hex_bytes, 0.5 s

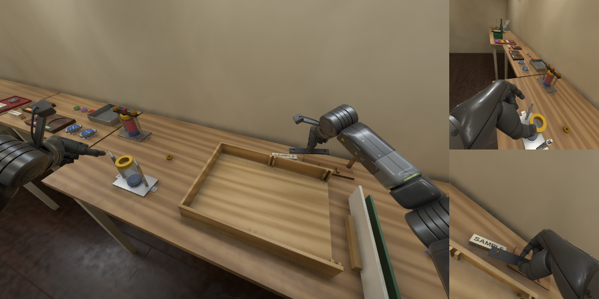R 341 457 526, 0 100 0, 34 0 94, 1, tips 13 35 124, 16 57 124, 7 45 63, -10 42 56, -22 42 51. L -396 341 388, 31 71 63, 90 -1 -43, 40, tips 15 -8 124, 15 -84 125, 6 -43 74, -10 -40 66, -21 -39 59. Base. Head 7 41. Camera 579, 0 66 75, 100 0 0

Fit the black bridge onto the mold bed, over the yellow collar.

8247F87F1800800800FFF80080080080080080080080080080080080080080080080080080080080080092D800800800800800800800800800800800800800800800800800800800800
